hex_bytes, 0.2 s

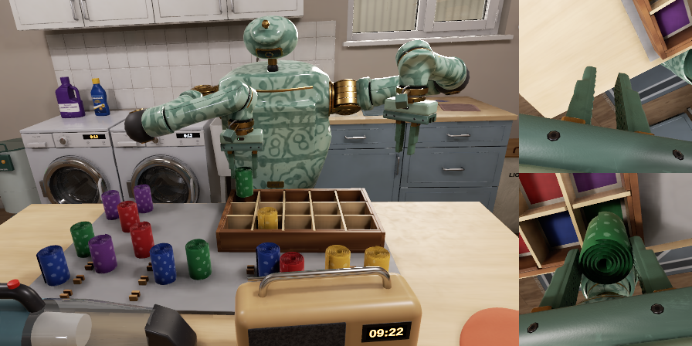R -60 368 925, -1 100 0, -100 -1 7, 48. L 351 291 856, -1 100 0, -66 0 75, 20. Base. Camera 504, -2 37 93, 100 4 0

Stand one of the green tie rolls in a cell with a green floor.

8027F88E080980380D9D2800800800800800800D0F800800800
